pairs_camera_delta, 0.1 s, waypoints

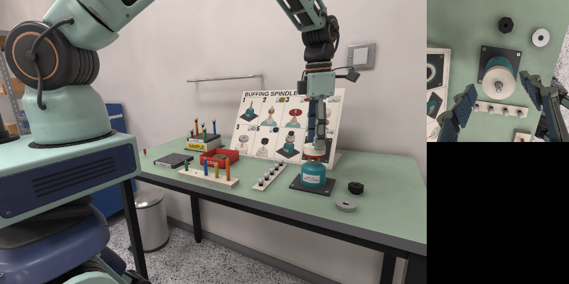R 292 -10 654, 8 96 27, -19 28 -94, 78. Base. Camera 328, -7 -96 -26

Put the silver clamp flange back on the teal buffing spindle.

position x=-1 y=-16 z=-6 rotation rx=+0.0 ry=+0.1 rz=+0.2 grip=-14 | base forward=+0 left=+0 turn_left=+0.0
